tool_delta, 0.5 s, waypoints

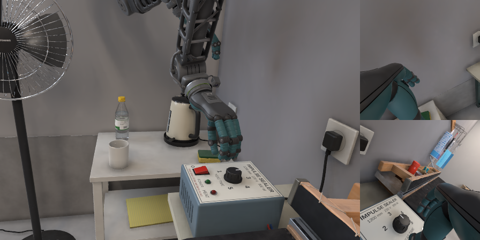R 113 262 529, 13 96 -24, 46 -28 -85, 45, tips 15 17 124, 21 77 126, 4 77 125, -12 77 122. L 70 91 870, 2 99 -11, -97 -1 -25, 96, tips 15 12 123, 21 -106 124, 4 -106 125, -13 -107 122. Base. Camera 1075, 2 34 94, 100 -6 0

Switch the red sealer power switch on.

R472463509460499503499t500500500i500500500m500500500r500500500 L499500500 B500500500
